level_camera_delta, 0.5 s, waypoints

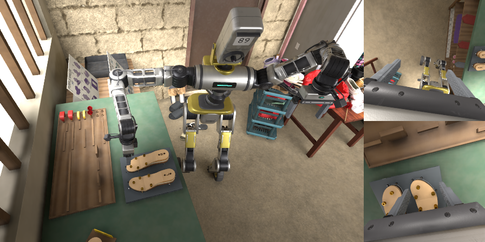R -207 910 614, -10 99 -3, -29 0 96, 70. L 497 557 591, 0 100 0, -100 0 -4, 110. Base. Camera 1787, 5 72 69, 100 -6 0

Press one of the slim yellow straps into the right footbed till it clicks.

R357498634499500506500 L500500500 B500500500
